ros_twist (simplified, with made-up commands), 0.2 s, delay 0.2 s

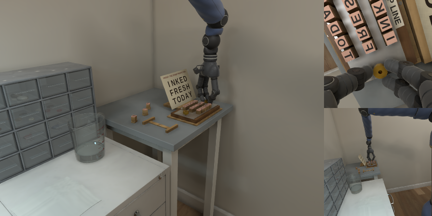R -138 -988 47, -1 0 -100, 6 -100 0, 16, tips 0 -19 177, 15 19 178, -15 18 179. Base. Camera 445 -89 409, -34 -87 -36, -93 37 -1

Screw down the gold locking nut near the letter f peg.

twist: {linear: {x: 0.003, y: -0.002, z: 0.001}, angular: {x: -0.03, y: -0.02, z: -1.44}}
gripper: {position: 0.000}
thumb: {thumb_x: 0.000, thumb_y: 0.028, thumb_z: -0.016}
index: {index_x: 0.000, index_y: -0.028, index_z: -0.014}
middle: {middle_x: 0.000, middle_y: -0.026, middle_z: -0.016}
cmd_vel: {linear: {x: 0.000, y: 0.000}, angular: {z: 0.00}}
